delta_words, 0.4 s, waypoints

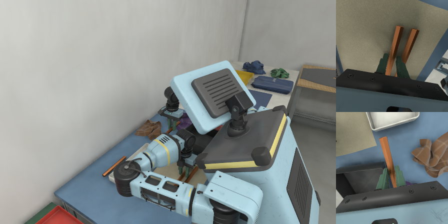R 18 714 1051, -1 100 -1, -84 0 55, 18. L 72 802 789, 0 100 0, 84 0 -54, 24. Base. Camera 821, 0 50 86, 100 1 0

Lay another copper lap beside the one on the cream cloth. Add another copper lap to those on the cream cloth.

R up 1 near 10 close 6 L left 19 up 33 near 7 B500500500
